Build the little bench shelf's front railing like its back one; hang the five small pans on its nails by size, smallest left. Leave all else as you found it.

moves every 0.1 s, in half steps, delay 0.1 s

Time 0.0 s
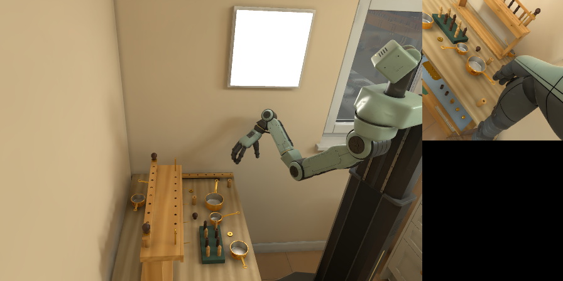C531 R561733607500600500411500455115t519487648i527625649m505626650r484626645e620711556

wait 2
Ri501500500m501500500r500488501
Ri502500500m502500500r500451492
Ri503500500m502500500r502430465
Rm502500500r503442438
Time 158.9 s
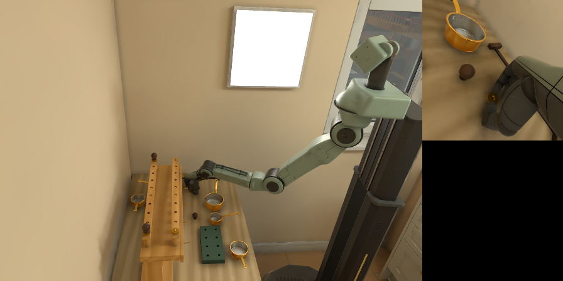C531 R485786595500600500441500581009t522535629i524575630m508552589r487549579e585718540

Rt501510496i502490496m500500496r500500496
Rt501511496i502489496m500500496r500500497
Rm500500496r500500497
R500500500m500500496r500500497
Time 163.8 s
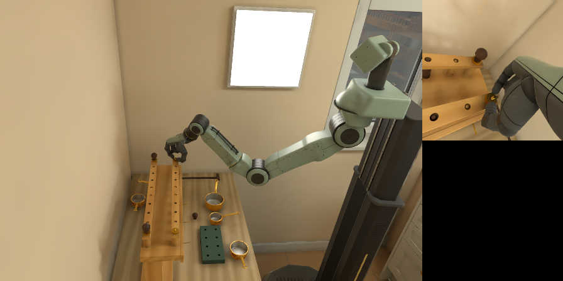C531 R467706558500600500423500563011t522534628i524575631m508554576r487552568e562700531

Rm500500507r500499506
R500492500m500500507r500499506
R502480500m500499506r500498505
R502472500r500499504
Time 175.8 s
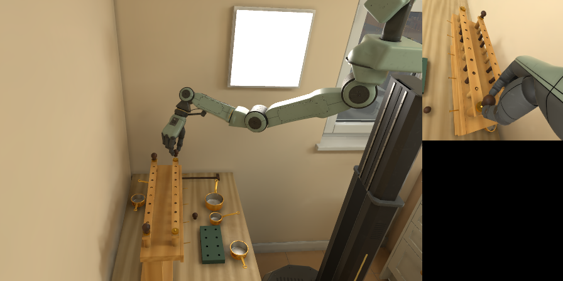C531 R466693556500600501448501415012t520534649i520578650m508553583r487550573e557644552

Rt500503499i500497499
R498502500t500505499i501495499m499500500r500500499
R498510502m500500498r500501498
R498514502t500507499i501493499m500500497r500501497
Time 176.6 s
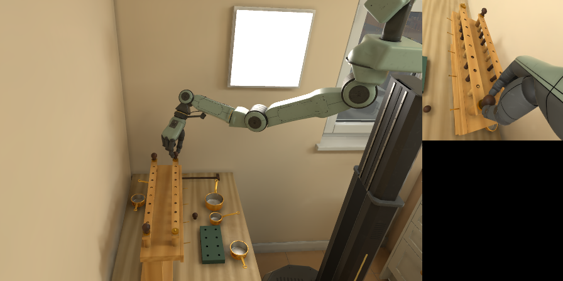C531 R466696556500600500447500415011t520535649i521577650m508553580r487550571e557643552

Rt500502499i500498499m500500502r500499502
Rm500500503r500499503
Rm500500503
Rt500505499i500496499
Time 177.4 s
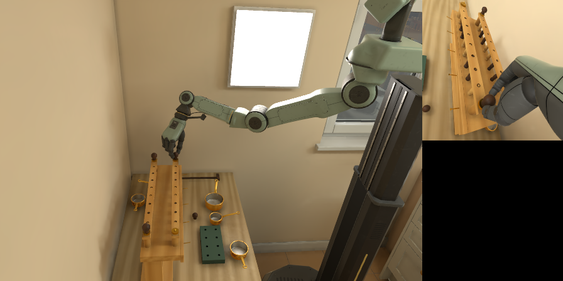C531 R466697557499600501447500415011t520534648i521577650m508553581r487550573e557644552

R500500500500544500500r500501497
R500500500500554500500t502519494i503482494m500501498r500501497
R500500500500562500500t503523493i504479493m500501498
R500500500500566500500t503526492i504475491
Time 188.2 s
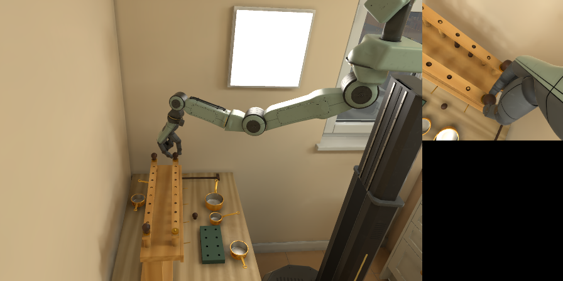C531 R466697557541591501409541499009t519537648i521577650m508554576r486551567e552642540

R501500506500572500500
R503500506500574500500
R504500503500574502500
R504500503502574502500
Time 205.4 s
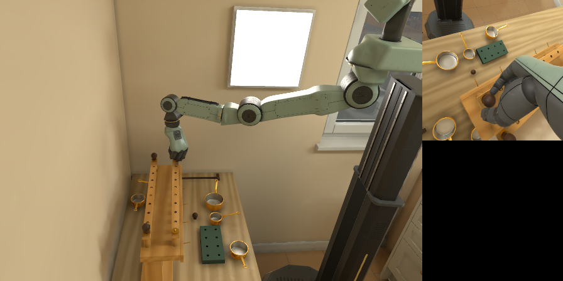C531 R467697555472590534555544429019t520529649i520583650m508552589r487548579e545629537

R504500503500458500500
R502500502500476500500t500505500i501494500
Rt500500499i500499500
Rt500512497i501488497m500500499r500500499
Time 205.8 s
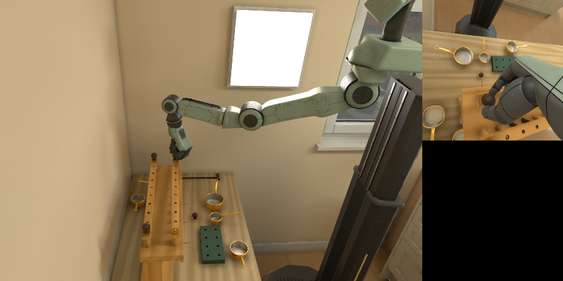C531 R467697556462590523576544452012t520534649i521579651m508552589r487548579e547633536

Rt502525492i504476491m500500497r500500497
Rt504535487i506466486m500500496r500500496
Rm500500496r500500496
R500500500500502498500m500500496r500500497
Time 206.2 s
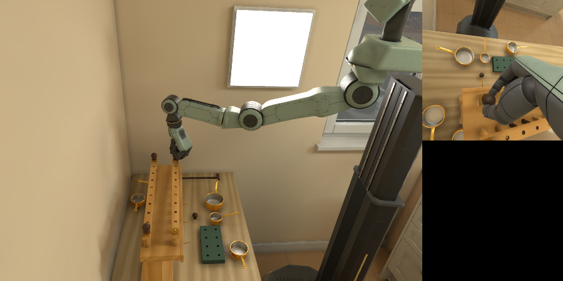C531 R467698556462590523576544453009t520536648i521577650m508552587r487548577e547633536

R500500498500514498500i506467486m500500496r500500497
R498502498500530500500m500500496r500501497
R496502497500550500500
R495502495498568500500m500500496r500501497
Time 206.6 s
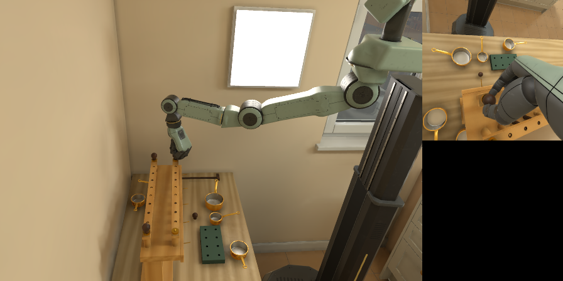C531 R467698556465590528570545444008t519537648i521577650m508552581r487549573e546632536

R494502497498576500500
R492502497498576500500m500501497r500501497
R492502499498578500500
R492502499498578500500
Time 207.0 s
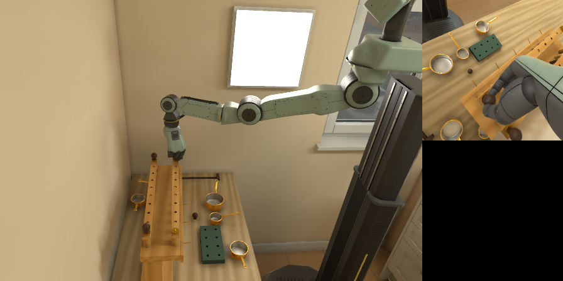C531 R466698555484589542530545416009t519537648i521577650m508553577r487550569e545627538

R492502501498576500500m500501499r500502499
R492502503498576500500
R492502503498578500500
R493502505498576502500
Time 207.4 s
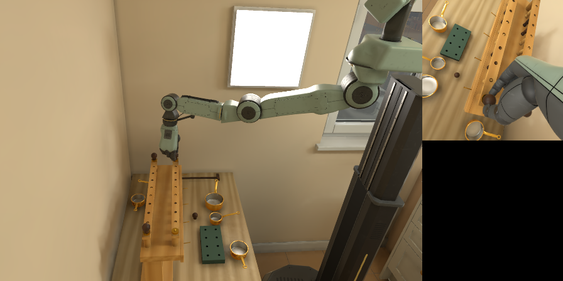C531 R466698556511590543478544413009t519537648i521577650m508554576r487552567e545626540

R495502505498576502500
R495502507498576500500
R495502507500576500500
R497502506500576502500
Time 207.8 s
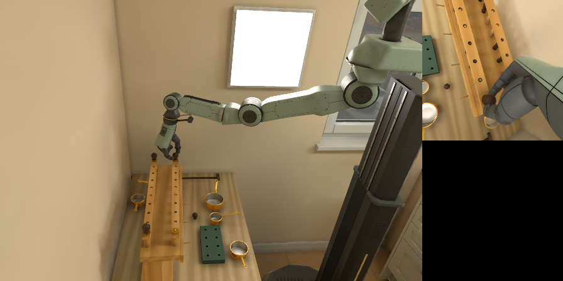C531 R465698556533590529433544440009t519537648i521577650m508554576r487552567e547631541

R499502508500574502500
R499502508500574502500
R501502508500576500500
R501502508500576500500
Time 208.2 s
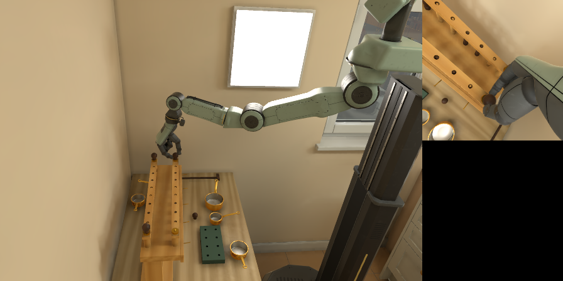C531 R465698557543590510412544480009t519537648i521577650m508554576r487552567e550638541

R503502508500574502500
R505502507500574502500
R505502507500576500500
R505502505502576500500
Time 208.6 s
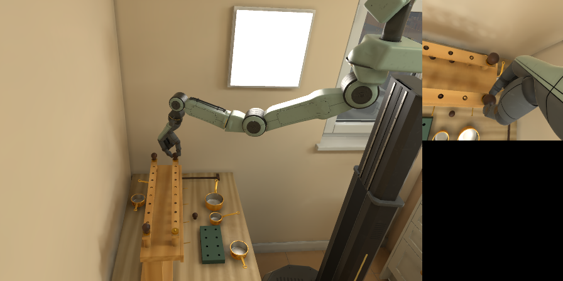C531 R466698557539590481418544537009t519537648i521577650m508554576r487552567e552643540

R507502505502576500500
R509502505500576500500
R508502503500574500500
R508502501502574500500
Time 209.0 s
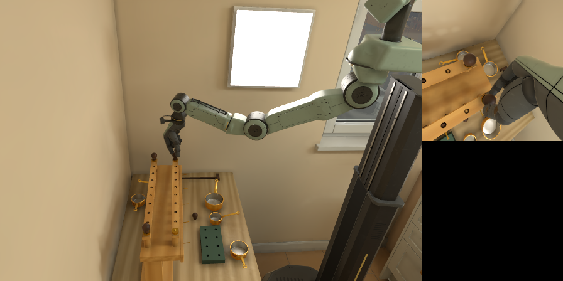C531 R466698557525590464447544573009t519537648i521577650m508554576r487552567e554646538

R508502501502576500500
R510502499500576498500
R508502499500574498500t506533487
R508502497502572498500
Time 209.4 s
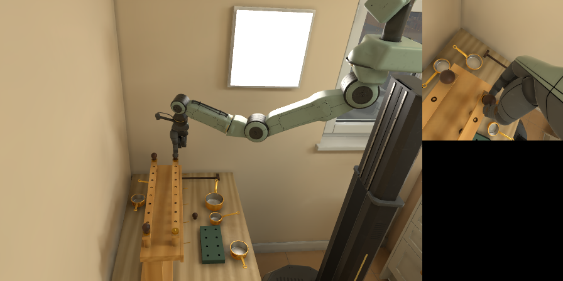C531 R467698557501590456496544590009t519537648i521577650m508554576r487552567e554647537

R507502495502572498500
R507502495500572498500
R507502495500572498500
R505502493500572498500
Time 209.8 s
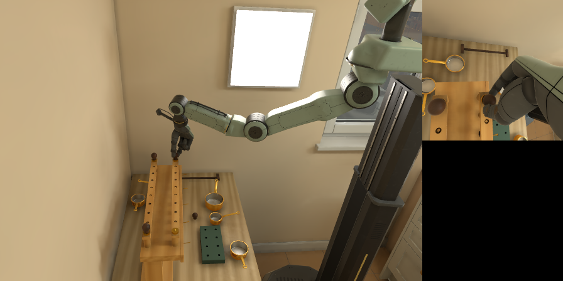C531 R467698557475589463549545575009t519537648i521577650m508554576r487552567e553646536

R505502491500570498500
R505502491500570498500
R503502490500572498500t509533487
R503502490500570498500
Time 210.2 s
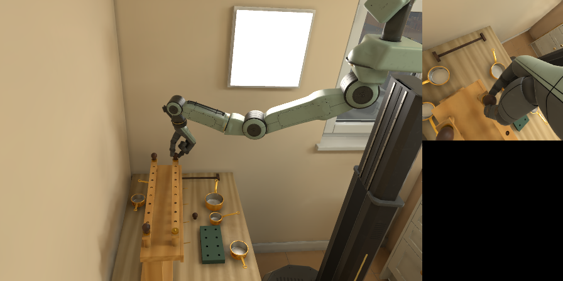C531 R467698557459589481581545538009t516537648i521576650m508554576r487552567e551643535

R503502490500556498500
R501502492500542498500t512534487
R501502494498524498500
hold
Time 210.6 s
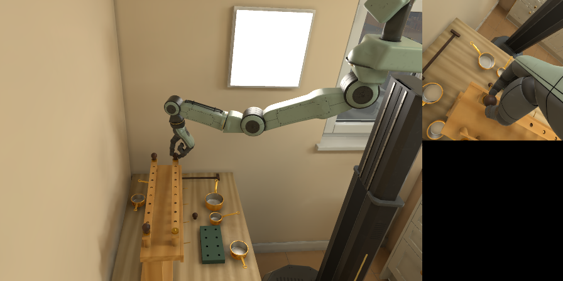C531 R467698557455589500589545501009t514537648i521576650m508554576r487552567e549639535

hold
Rt512528490i504474490
R499500494t505511497i502490497
Rt500499500i500501500
hold
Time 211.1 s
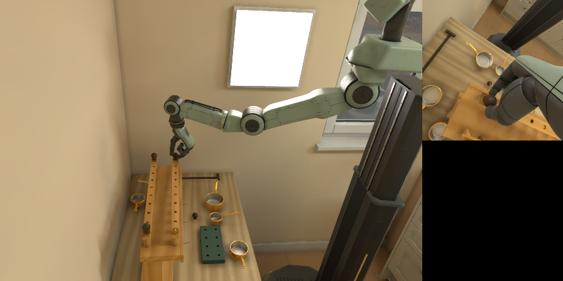C531 R467698557455590501590545498010t514536648i521577650m508554576r487552567e549638535

hold
Rt499500500i499500500
Rt500498500i500502500
Rt501494500i499506500m500500502r500499503
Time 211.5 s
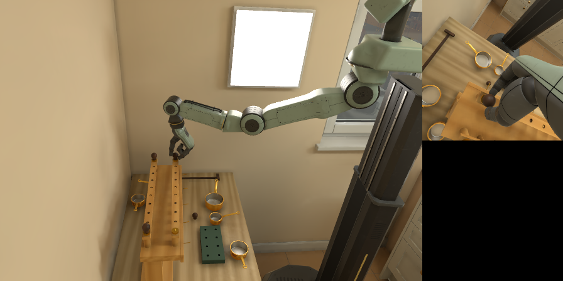C531 R467698556456590501590544498013t513534648i520578650m508554576r487552567e549638535

Rt504495500m500498508r500498506
Rt505497501i500503500m500498509r500499506
Ri500499500m500499509r500499506
Rm500499504r500499506
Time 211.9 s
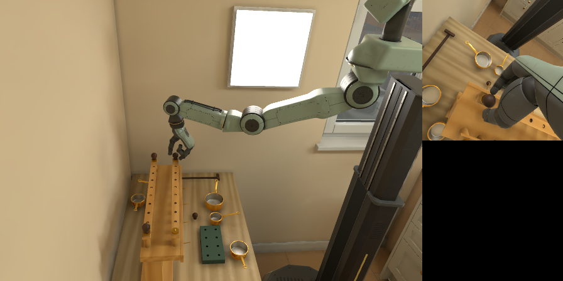C531 R467698556456590501590544498020t518529649i520584650m508552584r487551574e549638535

Ri500499500m500500503r500498505
Rt501501500m499501502
hold
Rm500501502
hold
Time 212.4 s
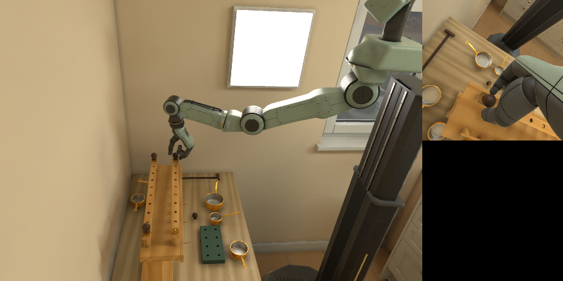C531 R467698556456590501590544498019t519530649i520583650m508552588r487548579e549638535

Rm500500501
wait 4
R500482500
R498462502t500499500i499501500
R493450507501494504500t500498500i499502500
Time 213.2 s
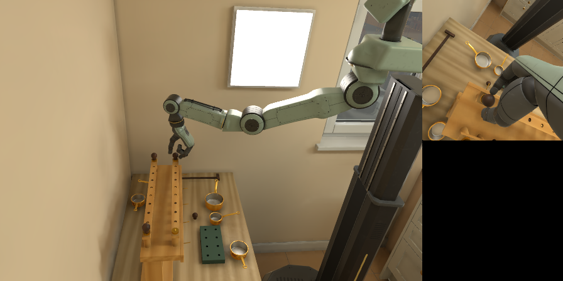C531 R467695556456590501590544498019t519530649i520583650m508552589r487548579e549638535

R486446514501486510500
R473450526502474518500i500501500
R464456537505462522500
R469464542507456523500
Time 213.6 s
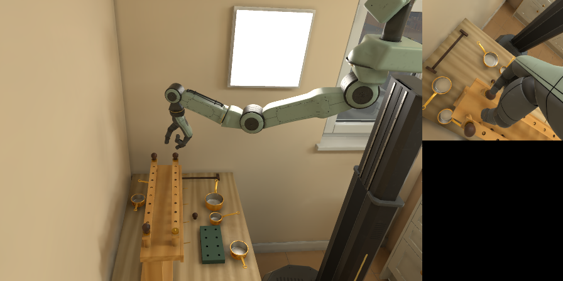C531 R462684560447585495584553512021t519528649i520585650m508552589r487548579e549637537

R475472544509452525500
R487486540511448523500
R499496536512448519500
R508508533514448516500
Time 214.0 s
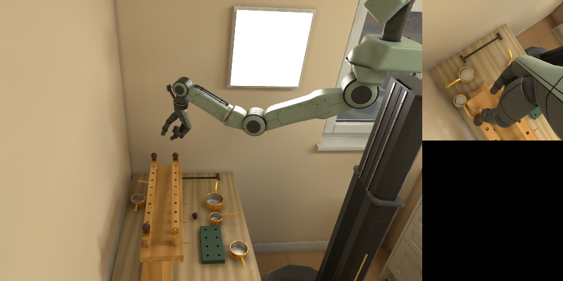C531 R457678568439577481567563540021t519528649i520585650m508552589r487548579e552642541

R518520528516448514500
R527534521517448510500
R536544515517448508500
R543554506517446504500
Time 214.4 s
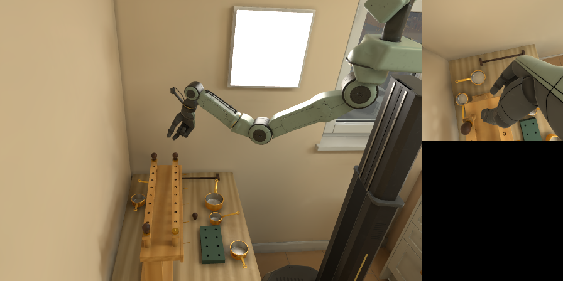C531 R462684574444575463534560572021t519528649i520585650m508552589r487548579e561654544

R550560498516446502500
R555568489516446502500
R558574482516446502500
R559574476518448500500
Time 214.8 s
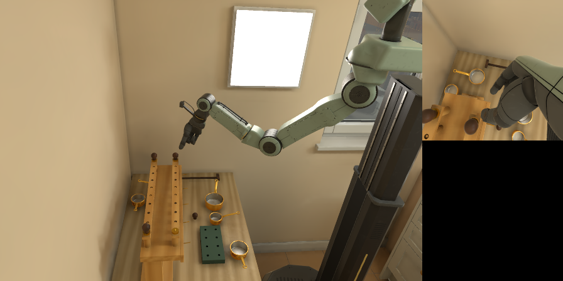C531 R475698572461579453499551586021t519528649i520585650m508552589r487548579e574668543

R560576468518448500500
R558576462516446500500
R553574459516446500500
R549572455518448500500
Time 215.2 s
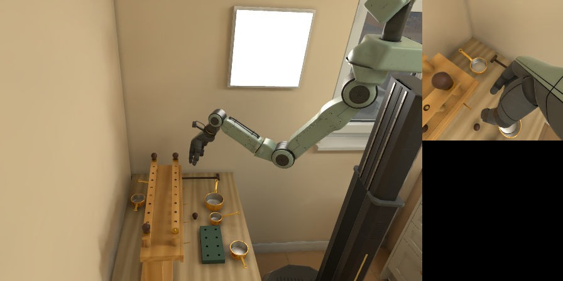C531 R487713566478585452468540586021t519528649i520585650m508552589r487548579e589680538

R544570454520448501500
R536566453521448503500
R528564454523448503500
R518562455523450503500
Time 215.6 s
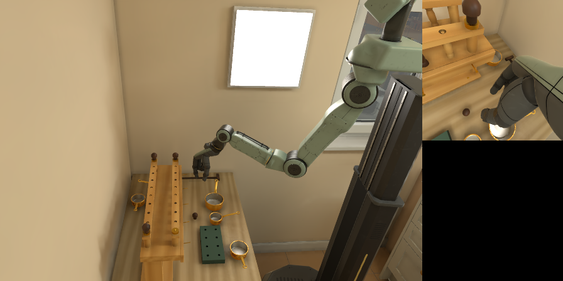C531 R498730555497593462431526568021t519528649i520585650m508552589r487548579e602687531

R508560457525450505500
R495560460525450509500
R485564462527454509500
R475574463528456511500
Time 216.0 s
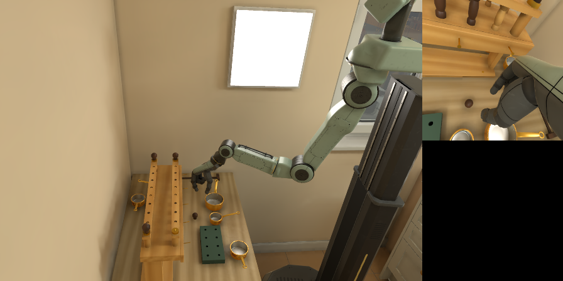C531 R499744547504598482409511540021t519528649i520585650m508552589r487548579e608690527

R466582468526460511500
R471580480517474510500
R482572488509486507500
R492556497
